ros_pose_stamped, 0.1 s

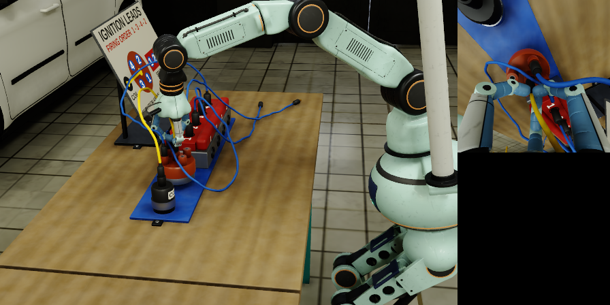R 571 220 130, 7 -14 -99, 49 -86 15, 3, tips 0 -15 131, 7 2 131, -1 6 131. Base. Camera 155 1640 770, 17 -89 -42, -98 -17 -3
pose: {position: {x: 0.5713, y: 0.2202, z: 0.1298}, orientation: {x: 0.964, y: 0.254, z: 0.014, w: 0.075}}
gripper: {position: 0.0031}
thumb: {thumb_x: 0.0000, thumb_y: -0.0147, thumb_z: 0.1309}
index: {index_x: 0.0072, index_y: 0.0025, index_z: 0.1313}
middle: {middle_x: -0.0011, middle_y: 0.0063, middle_z: 0.1309}
base: {forward: 0.0000, left: 0.0000, turn_left: 0.000}

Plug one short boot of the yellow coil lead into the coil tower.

pose: {position: {x: 0.5708, y: 0.2187, z: 0.1128}, orientation: {x: 0.964, y: 0.254, z: 0.007, w: 0.077}}
gripper: {position: 0.0014}
thumb: {thumb_x: 0.0000, thumb_y: -0.0040, thumb_z: 0.1249}
index: {index_x: -0.0089, index_y: -0.0053, index_z: 0.1183}
middle: {middle_x: 0.0105, middle_y: -0.0057, middle_z: 0.1178}
